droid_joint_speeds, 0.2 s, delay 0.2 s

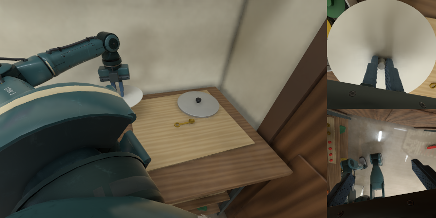R joints 103 62 -76 125 110 -107 66, 338 -238 251, 0 0 -100, 1 -100 0, 110. L joints 97 115 -92 99 89 -97 51, 218 610 127, -2 -4 -100, 92 -40 -1, 15. Torso joints 348. Base. Head 55 40. Camera 77 70 485, 43 63 -65, 82 -57 0

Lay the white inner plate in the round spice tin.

[0.00, 0.00, 0.00, -0.01, 0.00, 0.00, 0.00, 0.00, -0.08, 0.29, 0.10, -0.25, -0.01, -0.05, -0.59, 1.00, -0.002, 0.000, 0.000, 0.00, 0.00, 0.00]
